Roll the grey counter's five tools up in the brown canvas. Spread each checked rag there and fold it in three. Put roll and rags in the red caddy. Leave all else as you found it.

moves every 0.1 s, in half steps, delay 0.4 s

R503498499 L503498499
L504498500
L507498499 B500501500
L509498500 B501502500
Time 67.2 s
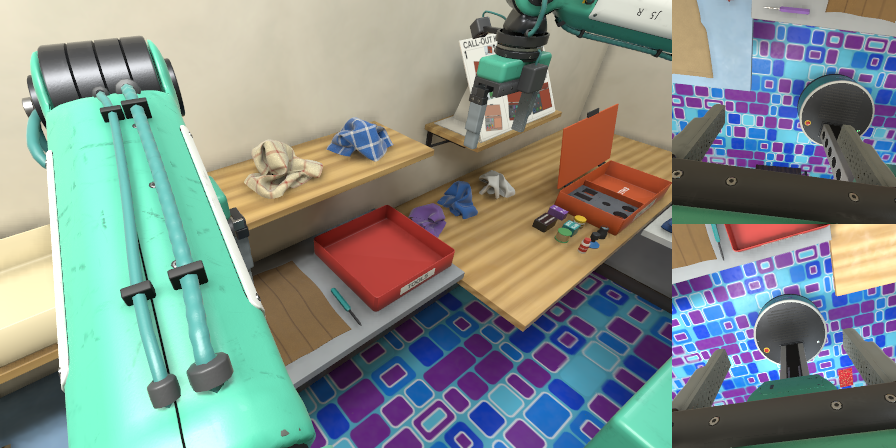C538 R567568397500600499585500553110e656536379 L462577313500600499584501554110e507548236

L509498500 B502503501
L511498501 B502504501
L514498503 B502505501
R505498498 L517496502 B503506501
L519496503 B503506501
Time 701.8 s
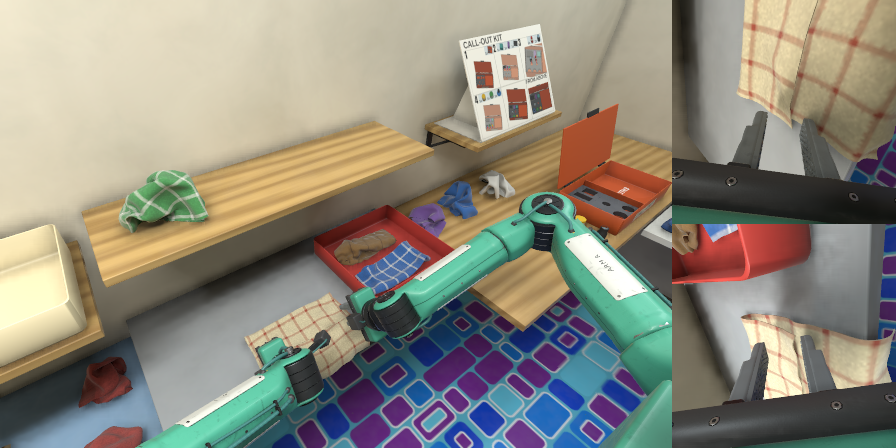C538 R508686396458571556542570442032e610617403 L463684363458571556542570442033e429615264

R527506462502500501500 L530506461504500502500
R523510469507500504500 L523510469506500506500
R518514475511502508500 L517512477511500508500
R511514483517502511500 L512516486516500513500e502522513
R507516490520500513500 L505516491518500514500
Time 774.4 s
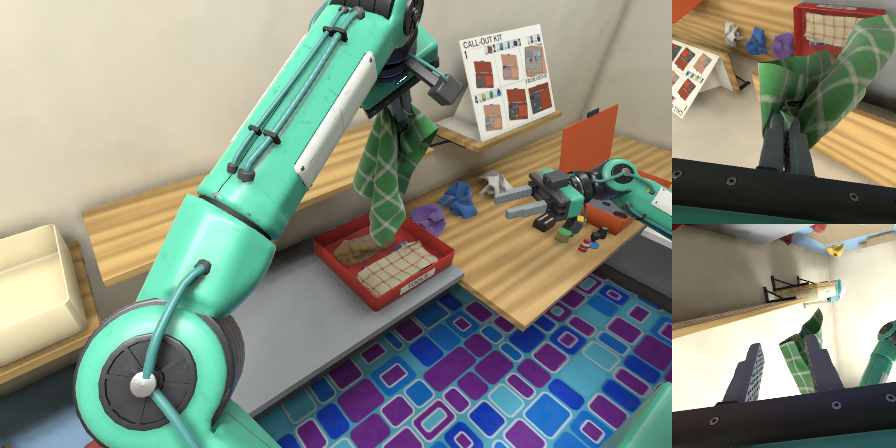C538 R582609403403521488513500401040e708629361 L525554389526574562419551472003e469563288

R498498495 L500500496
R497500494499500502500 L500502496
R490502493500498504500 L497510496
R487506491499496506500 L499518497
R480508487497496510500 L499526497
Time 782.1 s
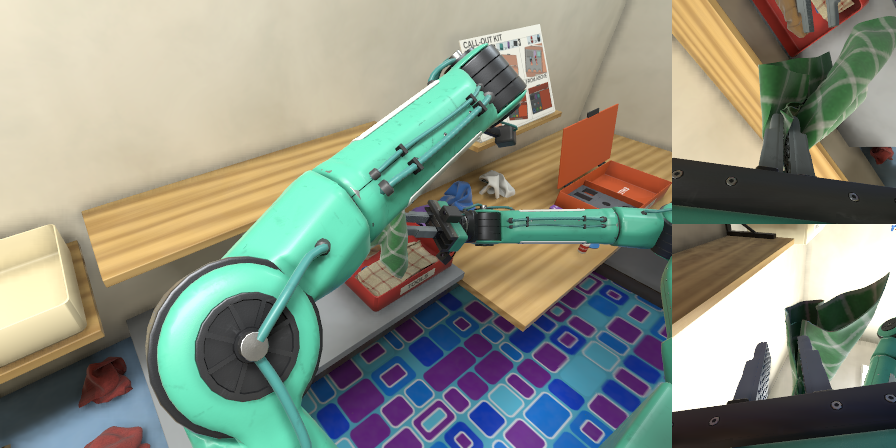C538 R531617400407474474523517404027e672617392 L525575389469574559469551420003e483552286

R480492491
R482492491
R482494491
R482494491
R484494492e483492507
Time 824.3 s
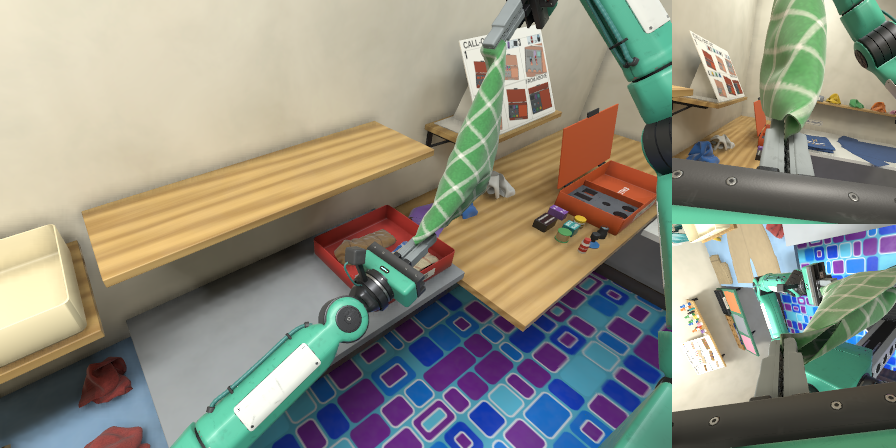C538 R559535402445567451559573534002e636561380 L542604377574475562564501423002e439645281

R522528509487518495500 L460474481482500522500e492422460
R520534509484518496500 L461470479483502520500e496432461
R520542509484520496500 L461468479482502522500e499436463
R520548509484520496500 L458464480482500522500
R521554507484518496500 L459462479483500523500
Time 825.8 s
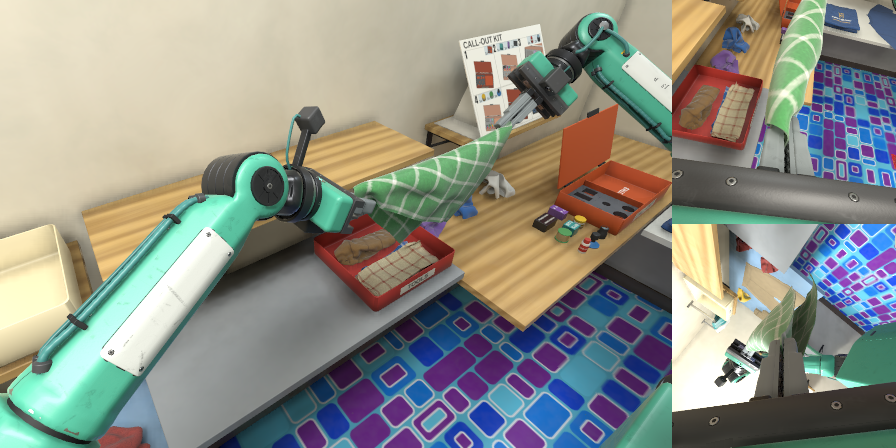C538 R575572410429557459570562465002e674586382 L512580365565553555564501423002e436584256

R483542484479516500500 L490466497498500526500e536456510
R483540484479516500500 L491470500498500526500
R483540484479516500500 L494470499498498526500
R482540483479516500500 L494472499498498526500
R482538483480514499500 L494474499498500526500
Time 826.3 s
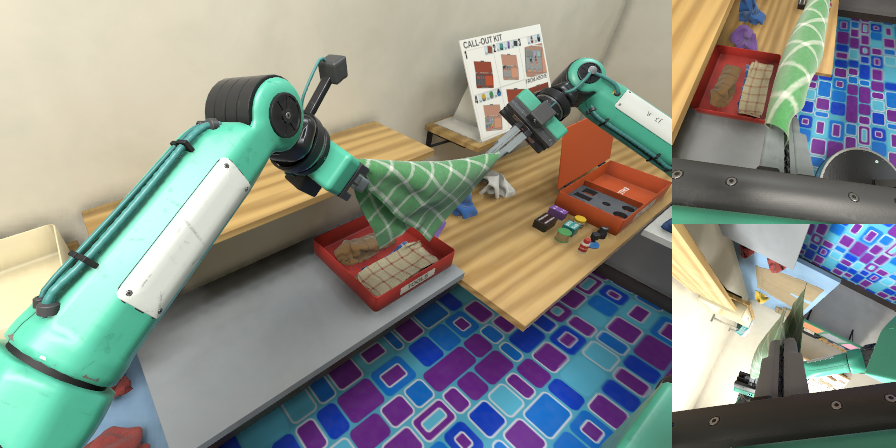C538 R571587408422548459563551441002e684598381 L509570365547571552562515423002e447568259

R482536483480512499500 L498478499499502524500
R483534484481510501500 L500478500499502522500
R483534484481508501500e508514497 L503480504501504523500
R482532483481508501500e505508498 L507482504502506522500
R483530482481508501500e503508499 L509482505502506522500
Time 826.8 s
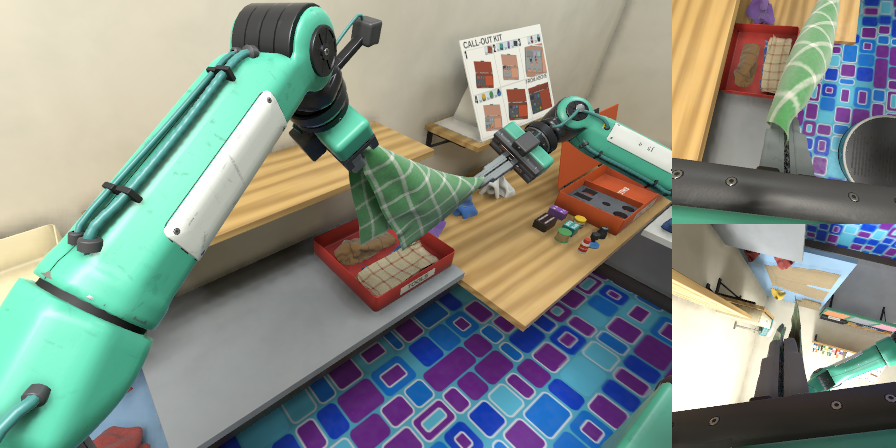C538 R567598404417541462553538424002e688604379 L507563366528582550557527423002e456558262

R481530481483506502500 L512482507502504522500
R480528483483506502500 L516484508501504519500e539478516
R481528485483506502500 L516484508501506519500
R480524483483506502500 L516486508501506519500
R480522483484506501500 L518486509502504517500
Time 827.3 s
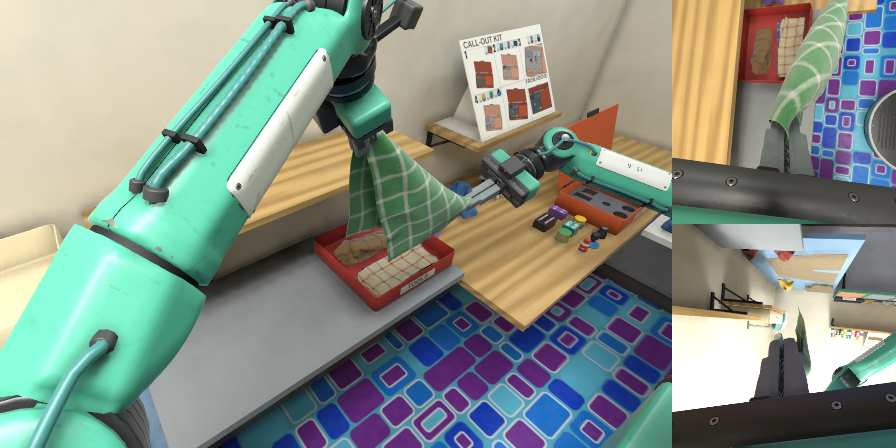C538 R562607400414532461547524415002e690608379 L509558369513586549546539420002e465552266

R480522483486506501500 L519488510502504517500
R482522483486506501500 L519488510501504516500
R482520483486506501500 L520490509501504516500
R483516484488504501500 L517492507501504514500
R490508488493502501500 L510496503
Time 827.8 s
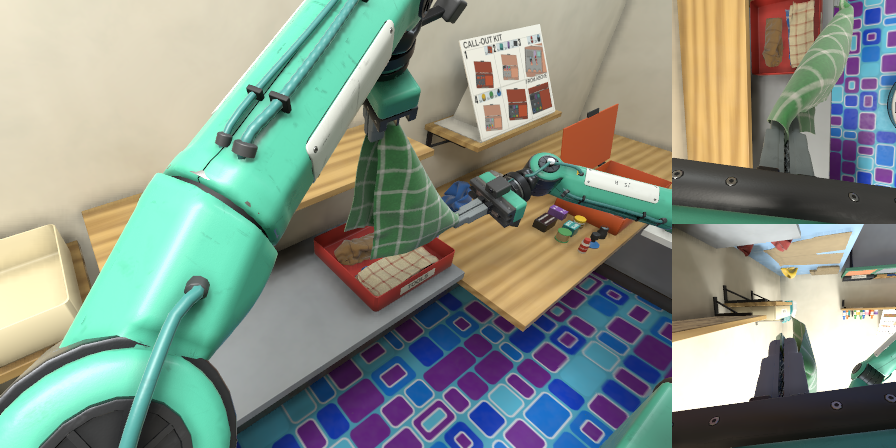C538 R556615396411525462542511410002e689610379 L514554372500587550535547419002e475547270

L501496498
hold
R499498497
hold
hold
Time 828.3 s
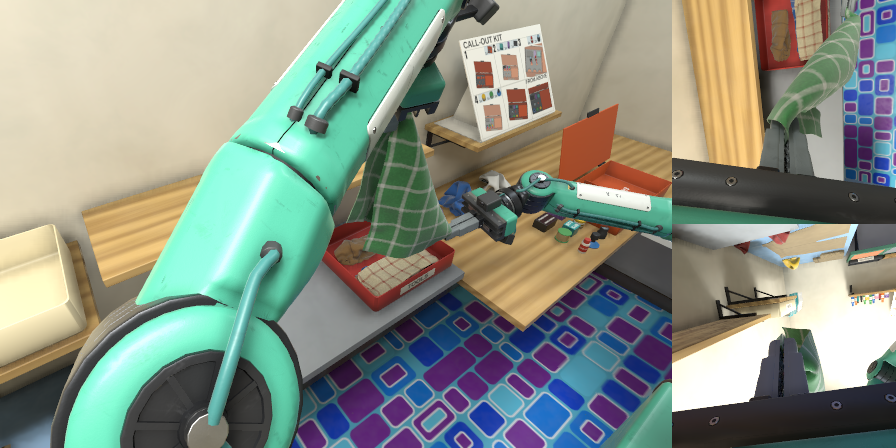C538 R553619394410521463539503408002e689611380 L518553375493586550529549418002e481546273

hold
hold
hold
hold
hold
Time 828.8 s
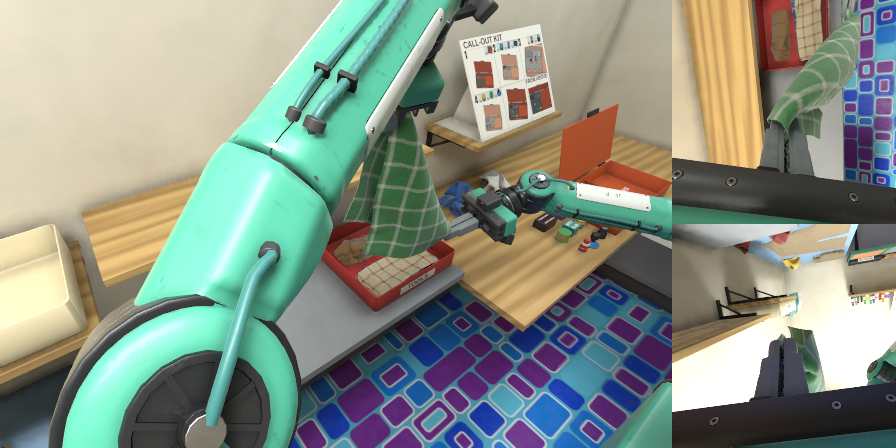C538 R553619394410521463539503408002e689611380 L518553375494586550529549418002e481546273

hold
hold
R497500496
R494502494
R488506489
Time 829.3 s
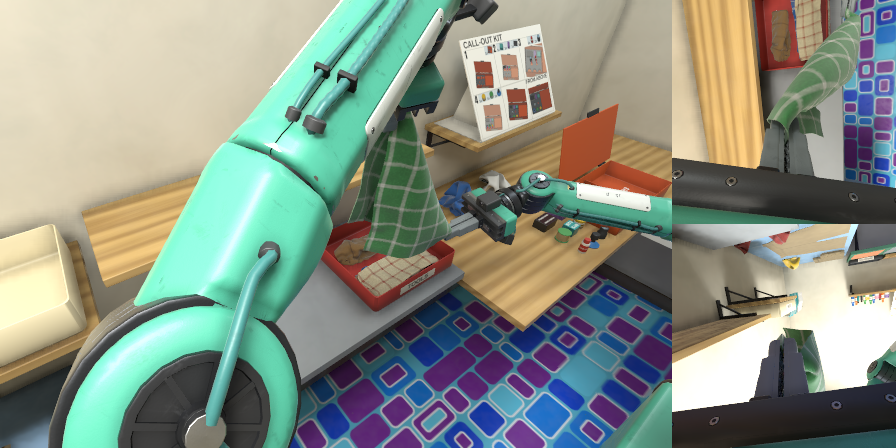C538 R553619394410521463539503408002e689611380 L518553375494586550529549418002e481546273

R482510486
R477514483
R474516482
R472518481e479488514
R471518482
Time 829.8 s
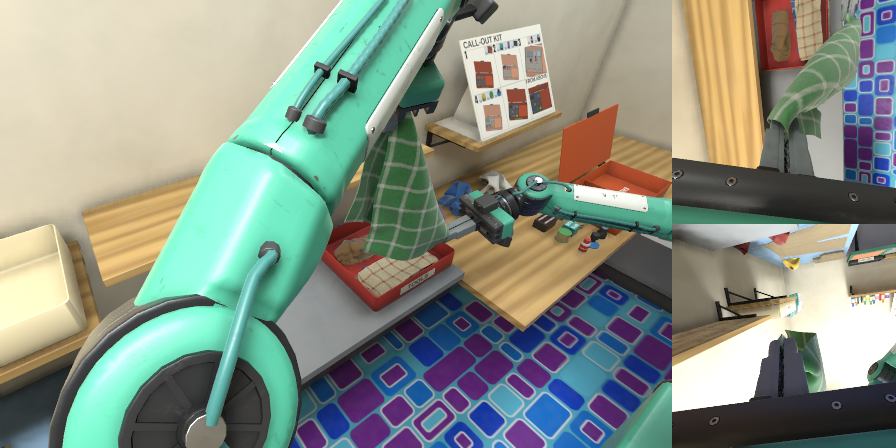C538 R551620393410521463539503408002e688611381 L518553375494586550529549418002e481546273

R472516481
R474516482
R475514482
R477510483500500500522
R482506486
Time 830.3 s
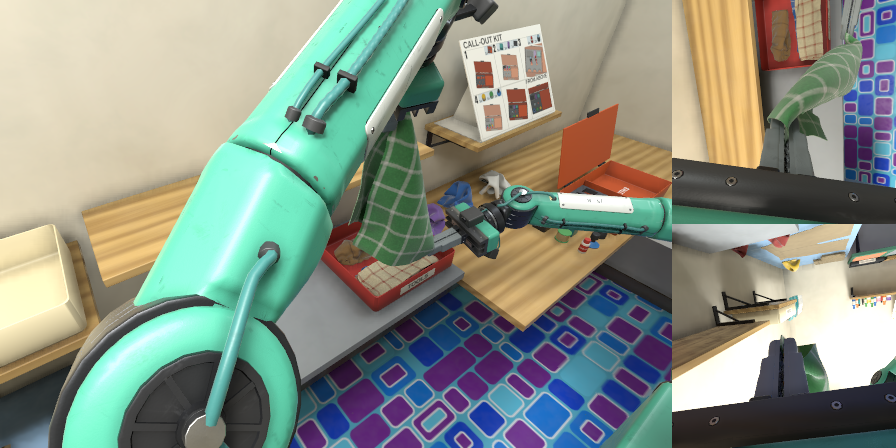C538 R544625388410521463539503408002e683609384 L518553375494586550529549418002e481546273

R489504492
R494502494
hold
hold
hold
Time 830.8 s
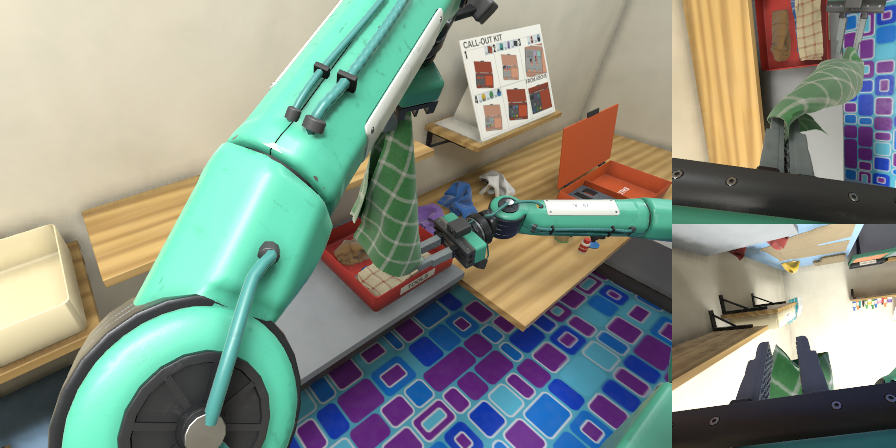C538 R538629385410521463539503408024e678609387 L518553375494586550529549418002e481546273

hold
hold
hold
hold
hold
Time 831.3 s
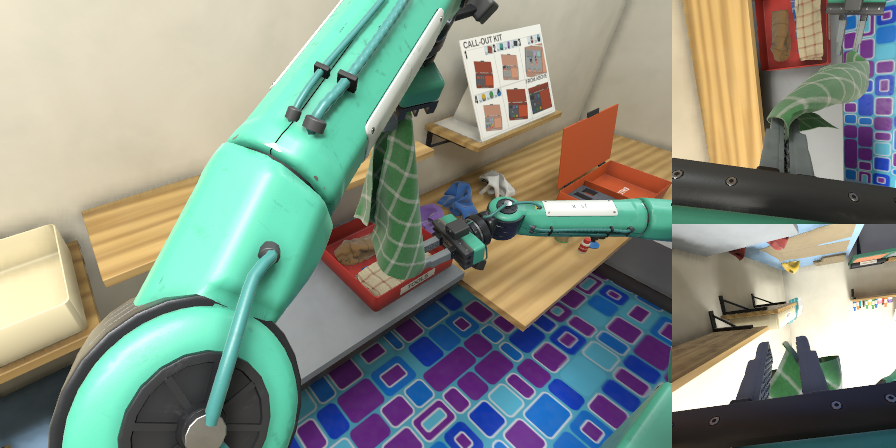C538 R537629385410521463539503408024e678609388 L518553375494586550529549418002e481546273

hold
hold
hold
hold
hold
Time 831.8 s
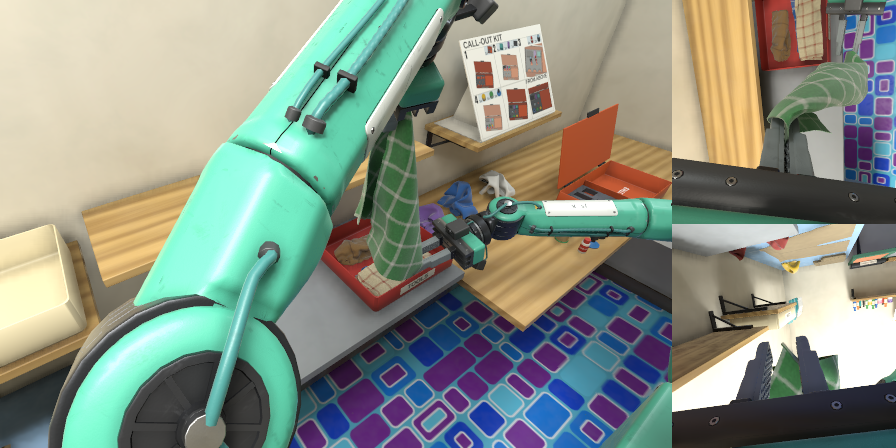C538 R537629385410521463539503408024e678609388 L518553375494586550529549418002e481546273

hold
hold
hold
R499498497500500500506 L500498496501502503500
R501496498
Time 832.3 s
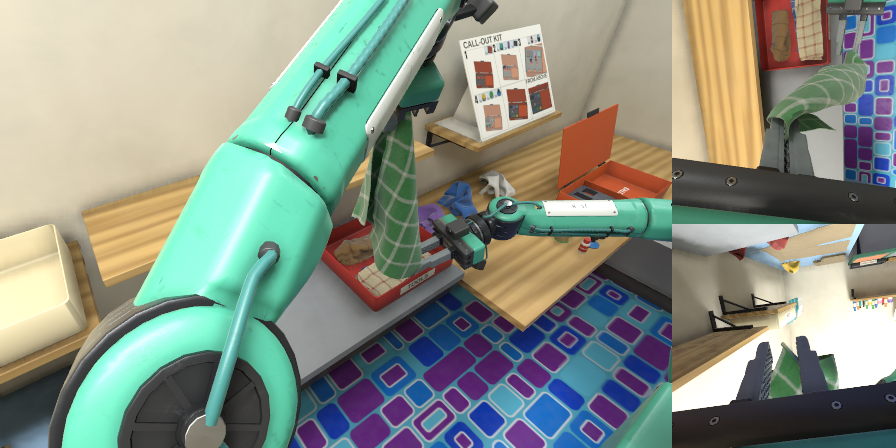C538 R537629385410521463539503408024e678609388 L518553375494586550529549418002e481546273

R503496499 L501498498501502503500
R504496500 L503498499501504503500
R508496502 L503498499503508504500e504498502
R513496505 L504498502503510506500
R518494505 L504496502504512509500
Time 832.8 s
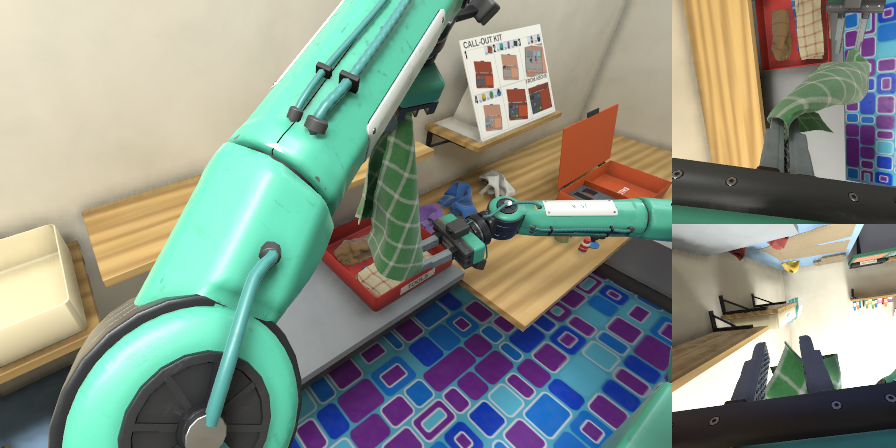C538 R537629385410521463539503408030e678609388 L518553375493586550527550418002e481545273

R519494508 L507496504505514512500
R521494511 L507496504505514512500
R525492513 L505498503506516514500
R526490511e515502490 L505498503506518514500
R526488511502500501506e515498488 L505496503506520514500
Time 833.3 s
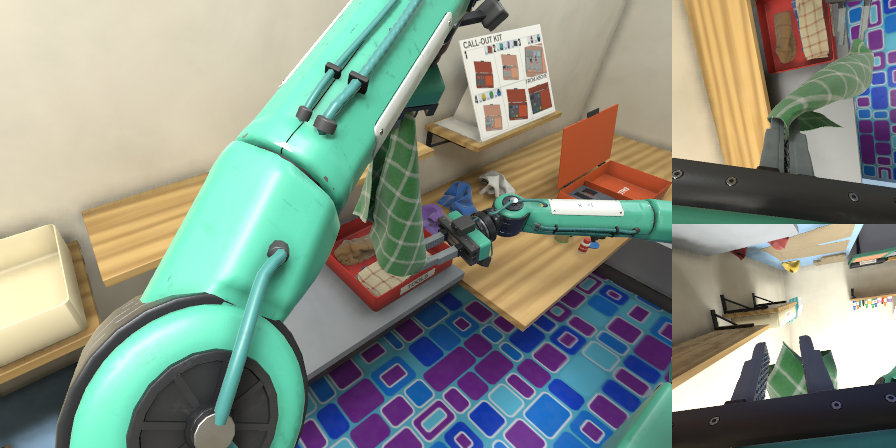C538 R541628387410521463539503408030e681610386 L519552376492584553515554417002e482545273

R525486513e515504490 L504496502507520517500
R523486512500498500500e511504492 L504498502507520517500
R520484513e507502495 L504498502507522517500
R519482512498498499500 L504498502507524517500
R519480512498496499500 L504496502509522518500
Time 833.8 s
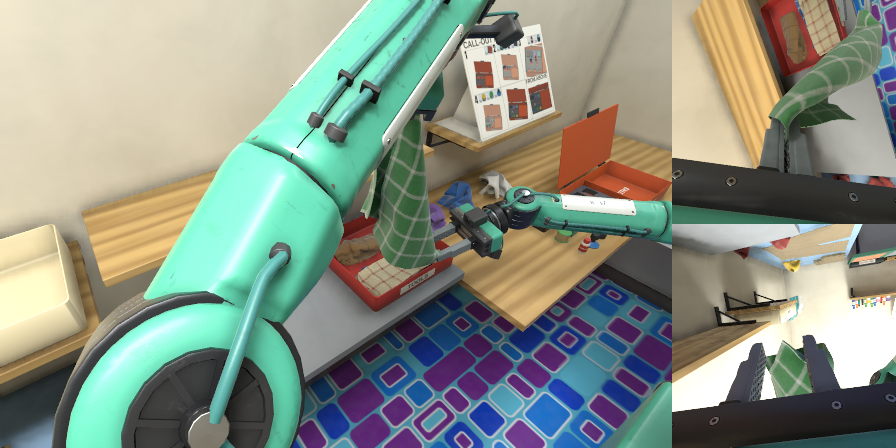C538 R548626391409521463539503408036e685611383 L521552378490581558495558419002e481545274

R519480512 L504496502509522518500
R519480512499498502500 L505498503506522519500
R518480514499498502500 L504498502506522519500e496504500
R516480513500496500500 L506498501507524517500
R517478511500496500500 L504498500507524517500
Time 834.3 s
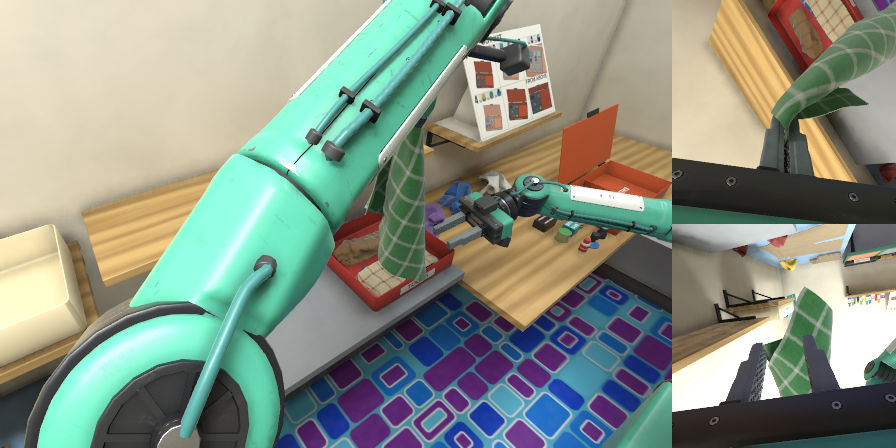C538 R554622396410520460541502409036e688612381 L522552380489575566468560427002e479546273

R515478510 L504498502509522518500
R516478513497498501500 L505498503509522518500
R519478512497496501500 L506496501506522519500
R517480511 L504498500506522519500e493506501
R515480510500496500500 L504498502507524517500
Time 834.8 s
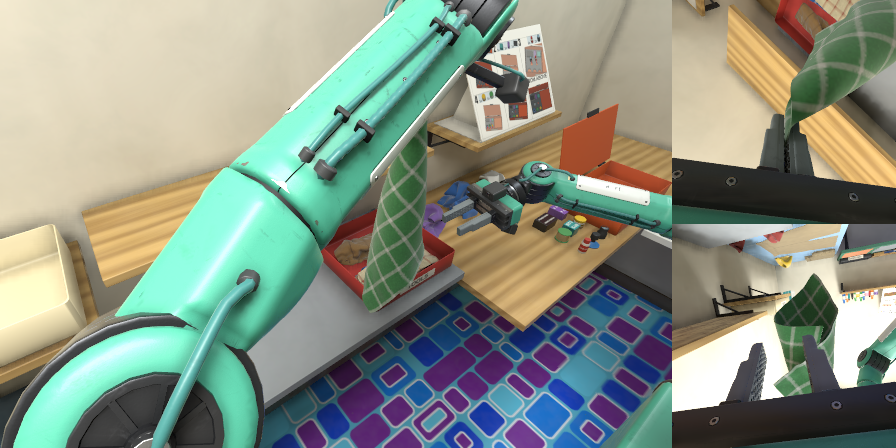C538 R559617400411519458543502410036e689612380 L524552381492569572443555440002e476548272

R515478510 L502496501507524517500
R512478511499498502500 L504498502507522517500
R512480511499496502500 L506498501509522518500
R511480508e494488503 L506496501509522518500
R508478506499498502500e495484502 L504498502506522519500
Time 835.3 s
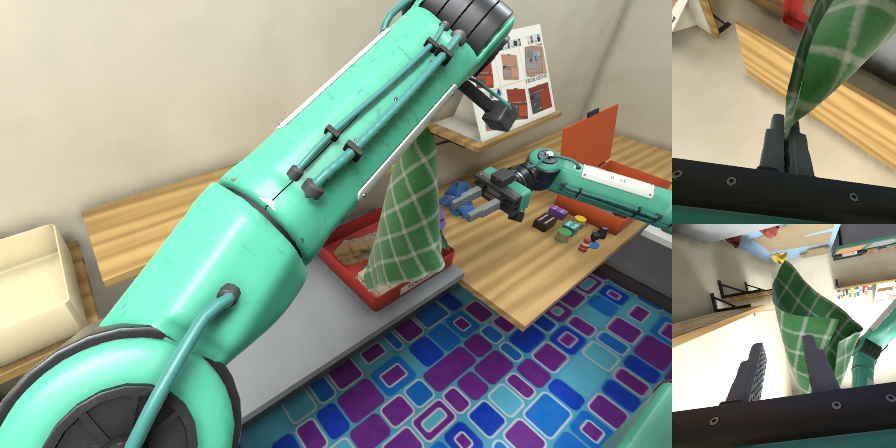C538 R563612404413518455546501411036e690612380 L525551383496564577422546458002e473549272

R505478503499496502500e494490503 L504498500506524519500
R504480505 L504498500507524517500
R504480505499496502500 L504498502507522517500
R504478505499496502500 L505498503509522518500e491510504
R503478504 L506498501509522518500
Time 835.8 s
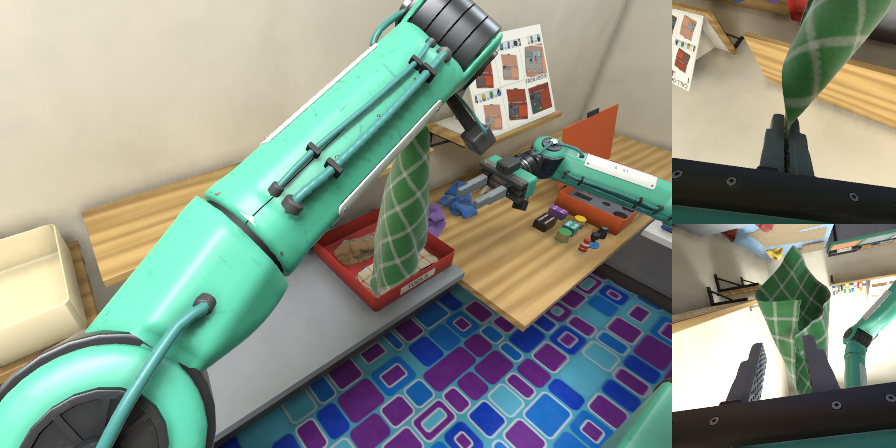C538 R566606407414517453548500412036e689610380 L527551384502559581408533479002e470552273

R502480501499498502500 L505498498507522517500
R502482501499496502500 L504498500507522517500
R501484503 L504498502505522516500
R502486501500498500500 L503498499506518514500
R503488499 L504498497505516512500
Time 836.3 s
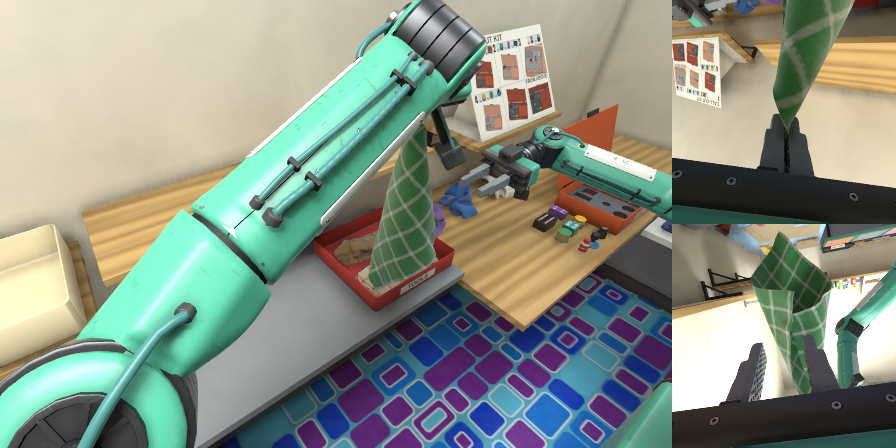C538 R568601410415515450551500414036e687608381 L528551386510555583401517501002e466555274

R501492498 L504498497504512509500
R499494497500498500500 L501498498503508506500
hold
R499496497 L500498496499502502500
hold
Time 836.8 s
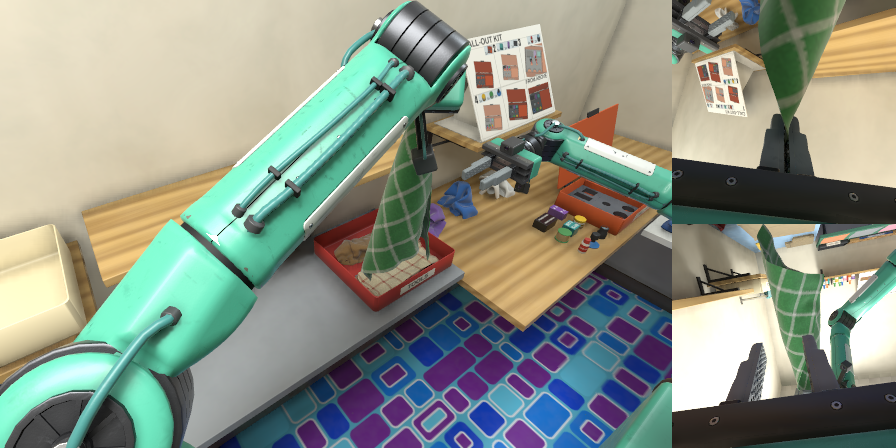C538 R568598411416515448553500415036e686607382 L529551387518553583402502519002e464559276

hold
hold
hold
hold
hold
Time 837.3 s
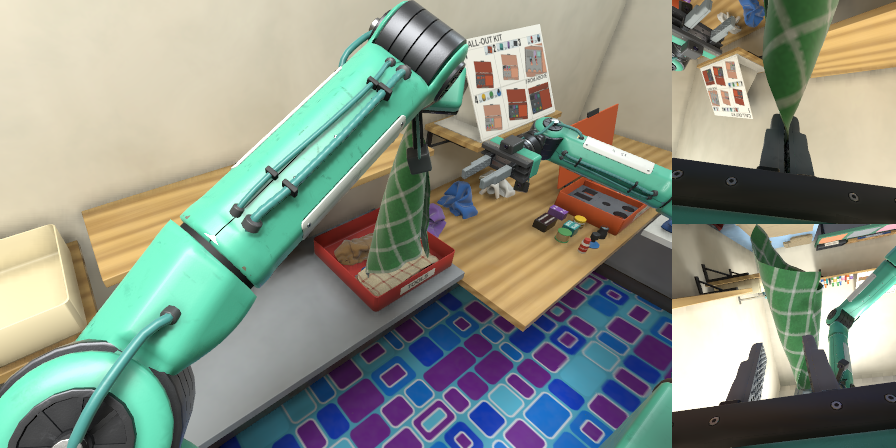C538 R568597411416514447553500415036e685607382 L530551387519553583402500522002e463560277

L497498496
hold
hold
hold
hold
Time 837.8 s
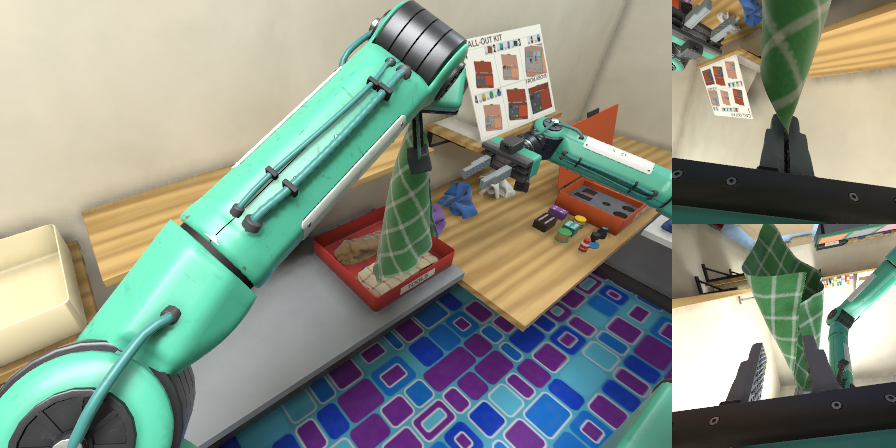C538 R568597411416514447553500415036e685607382 L530551387519553583402500522002e463560277

hold
hold
hold
hold
hold
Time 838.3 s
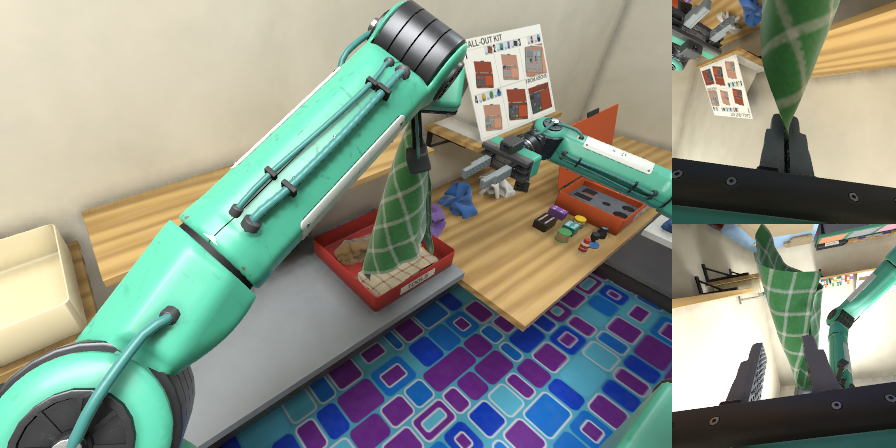C538 R568597411416514447553500415036e685607382 L529551387519553583402500522002e463560277

hold
hold
hold
hold
hold
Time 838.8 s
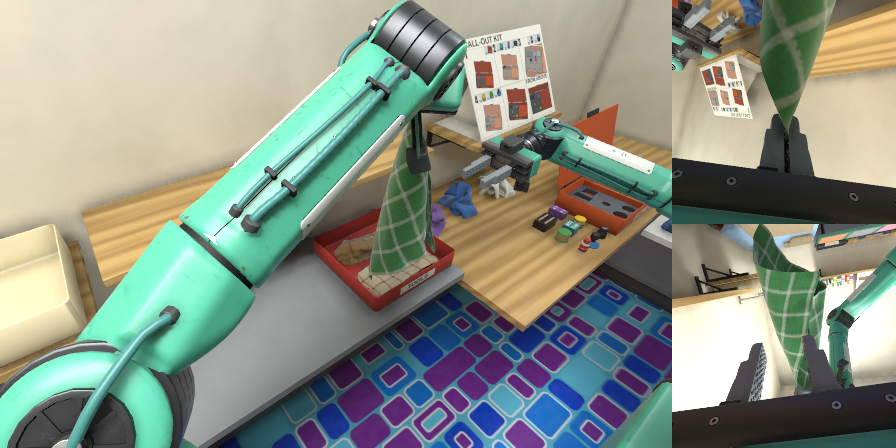C538 R568597411416514447553500415036e685607382 L529551387519553583402500522002e463560277

hold
hold
hold
hold
hold
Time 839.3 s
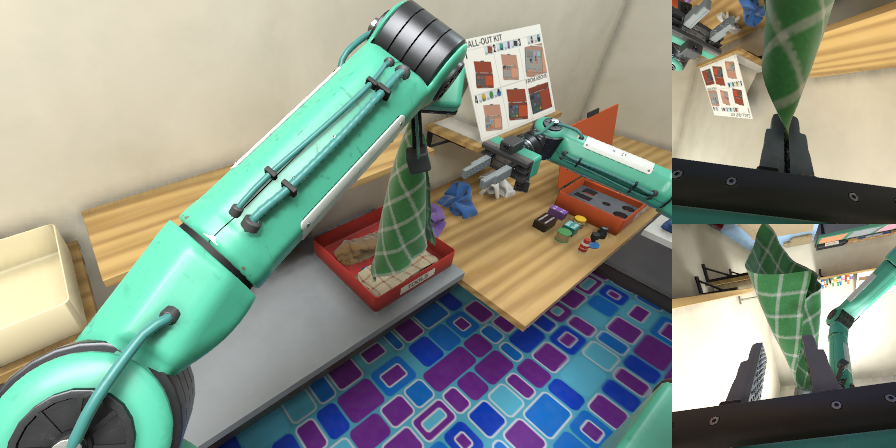C538 R568597411416514447553500415036e685607382 L529551387519553583402500522002e463560277

hold
hold
hold
hold
hold
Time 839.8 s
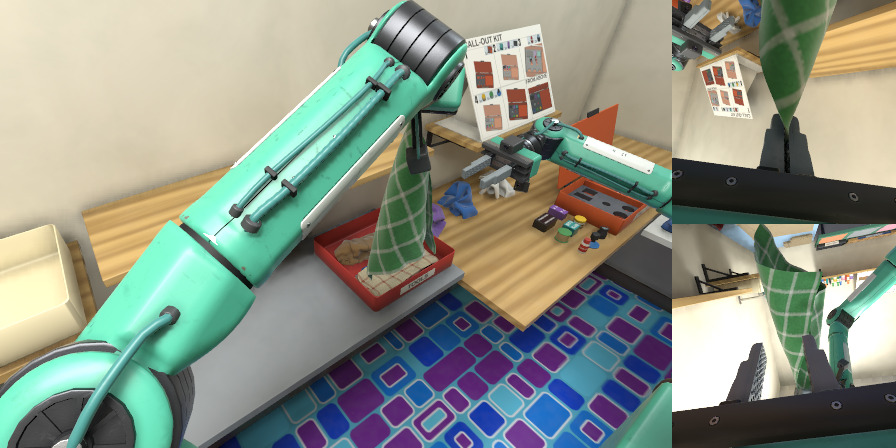C538 R568597411416514447553500415036e685607382 L529551387519553583402500522002e463560277

hold
hold
hold
hold
hold
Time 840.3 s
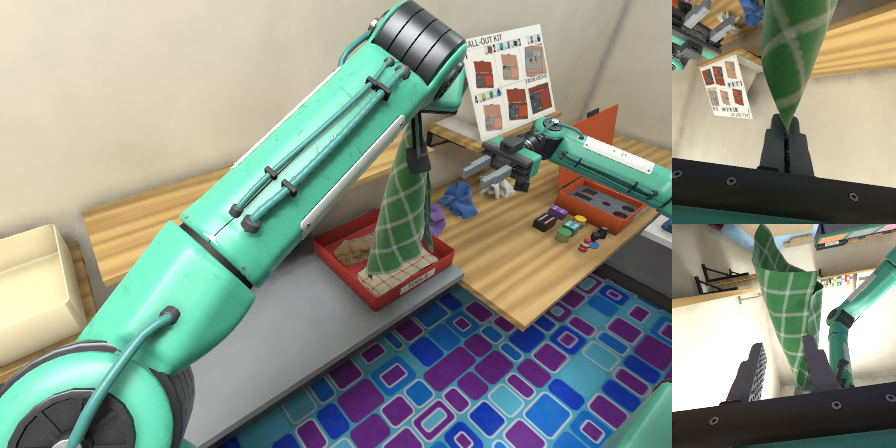C538 R568597411416514447553500415036e685607382 L529551387519553583402500522002e463560277

hold
hold
hold
hold
hold
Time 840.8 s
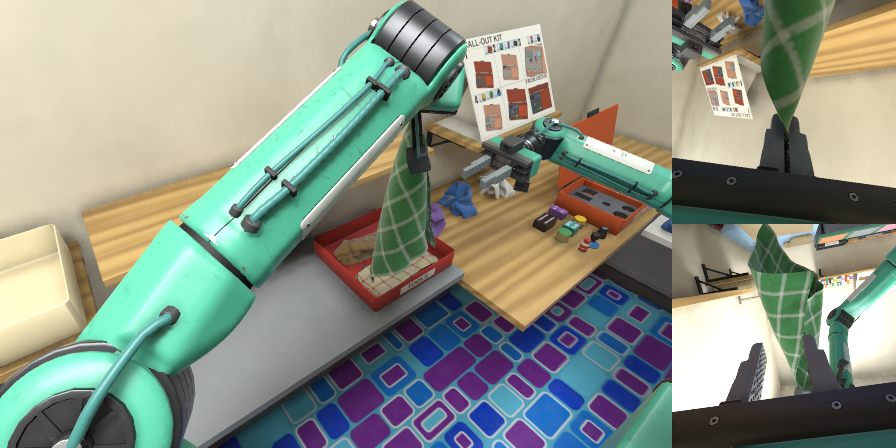C538 R568597411416514447553500415036e685607382 L529551387519553583402500522002e463560277

hold
hold
hold
hold
hold
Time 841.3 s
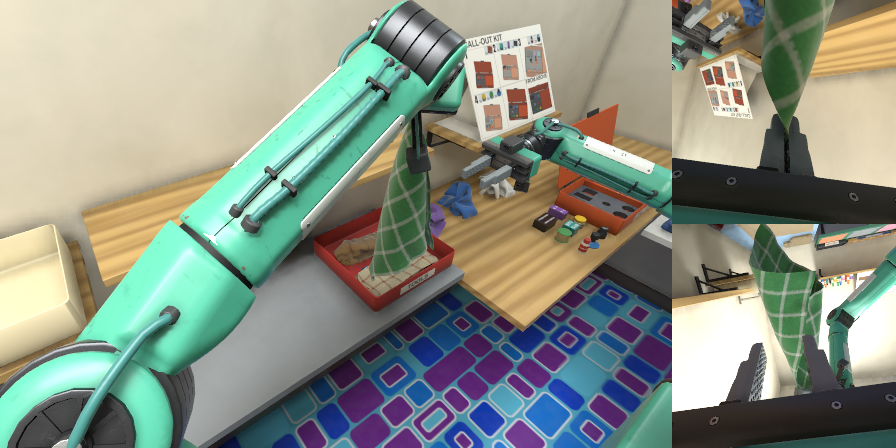C538 R568597411416514447553500415036e685607382 L529551387519553583402500522002e463560277

hold
hold
hold
hold
hold
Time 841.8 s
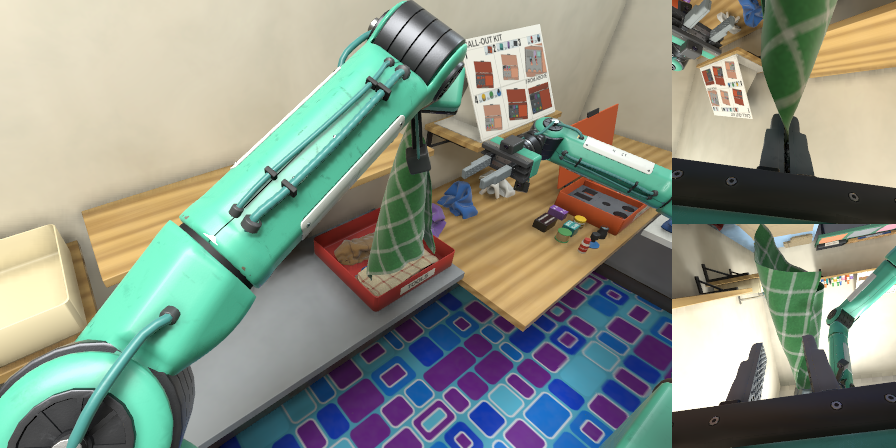C538 R568597411416514447553500415036e685607382 L529551387519553583402500522002e463560277

hold
hold
hold
hold
hold
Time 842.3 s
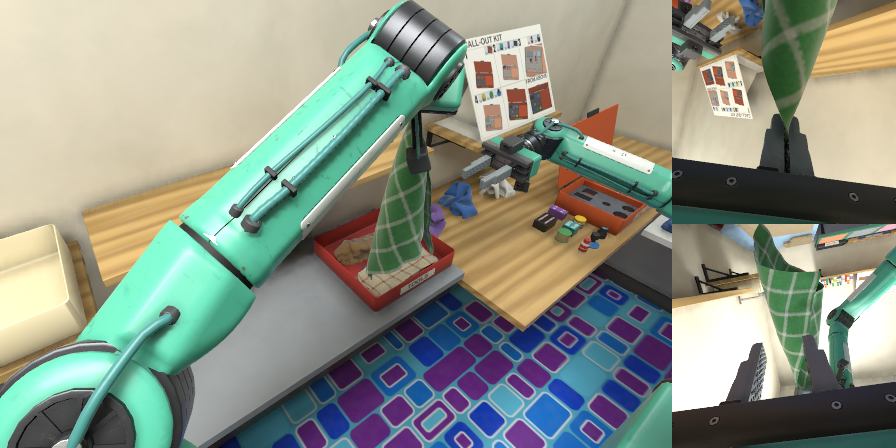C538 R568597411416514447553500415036e685607382 L529551387519553583402500522002e463560277

hold
hold
hold
hold
hold
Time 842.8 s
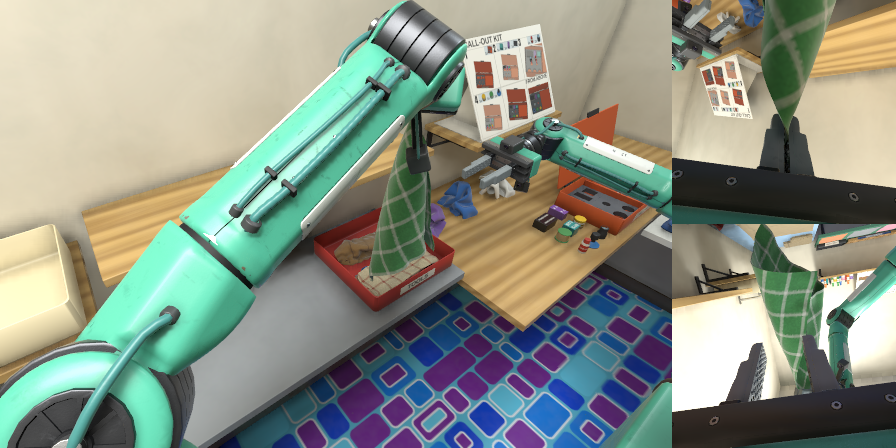C538 R568597411416514447553500415036e685607382 L529551387519553583402500522002e463560277

hold
hold
hold
R500498496500500500484
R498498495500502500500
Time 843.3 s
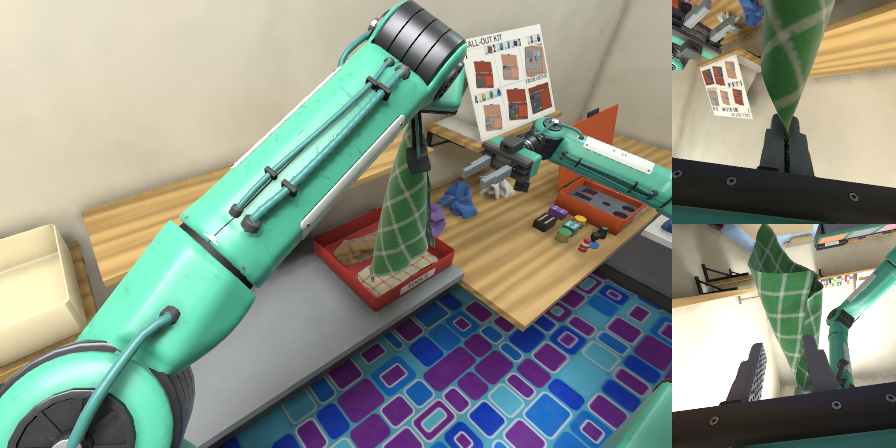C538 R568597411416514447553500415036e685607382 L529551387519553583402500522002e463560277

R497500492 L498498495502498501500
R495502488503504499500 L498498495502494501500e506490494
R492504485503506499500 L496498495500492500500
R491506479501506498500 L496498495500490500500
R488510476502510496500 L493498496500486500500
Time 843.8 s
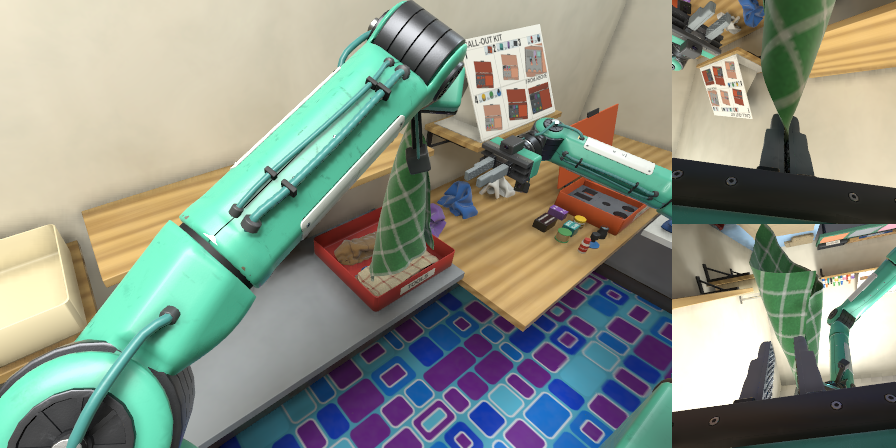C538 R568597411416514448553500415020e685607382 L529551387518553583402500522002e463560277

R485512472502512496500 L493498496500482500500
R486512470502512496500 L493498496500482500500
R485512472502512496496 L493498496500480500500
R483512473502512496500 L491498495500480500500
R483512473502510496500 L491498495499480502500
